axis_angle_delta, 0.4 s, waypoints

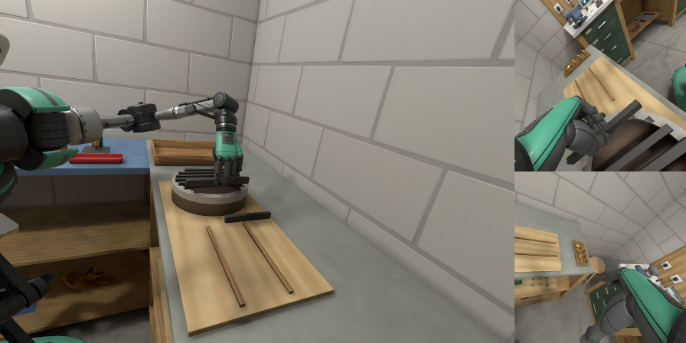R 422 -86 1193, 0 0 -100, 100 0 0, 96, tips 15 -12 123, 21 106 124, 4 106 125, -13 107 122, -28 104 102. L 478 409 966, -9 9 -99, -59 79 13, 7, tips 16 -35 124, 21 -57 126, 3 -56 125, -12 -55 122, -28 -53 109. Camera 749 -211 1239, -23 91 -33, 94 30 15

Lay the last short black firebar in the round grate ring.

right position: 0.0 -0.1 0.0; rotation: 0.12 -0.28 -0.95 0.1
left position: -2.0 2.1 -0.6; rotation: 0.62 0.72 -0.32 2.8; gripper: 0.0; thumb: 0.0 -1.4 -0.5; index: -0.1 0.8 -0.3; middle: 0.0 0.3 -0.1; ring: 0.0 0.2 -0.1; little: 0.0 0.0 0.0
